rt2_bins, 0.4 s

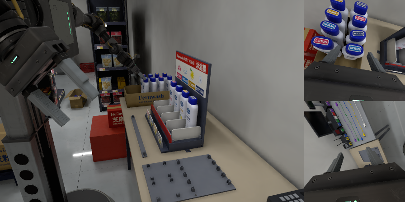R 312 -563 475, 63 -14 -77, -75 16 -64, 70. L 469 571 213, 67 10 -73, 14 -99 0, 82. Base. Camera 417 -879 607, 7 92 -38, 100 -8 -1

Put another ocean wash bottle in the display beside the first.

0 128 128 128 128 128 128 92 137 129 115 128 128 129 65 128 128 128
